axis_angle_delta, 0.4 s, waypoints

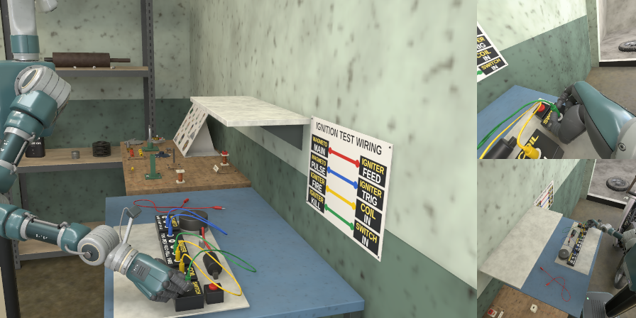R 219 -653 57, 83 -9 -56, -8 -100 4, 2, tips 21 34 108, 18 57 108, 6 45 63, -10 43 56, -22 42 51. Base. Camera -231 -1448 584, 57 78 -25, 81 -59 2

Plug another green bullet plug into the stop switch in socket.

position: 0.1 0.1 -0.1; rotation: 0.82 -0.09 0.57 0.1; gripper: 0.9; thumb: 0.0 -0.5 0.0; index: -0.1 0.5 0.0; middle: 0.0 0.0 0.0; ring: 0.0 0.0 0.0; little: 0.1 -0.1 0.1
base: 0.0 0.0 0.0
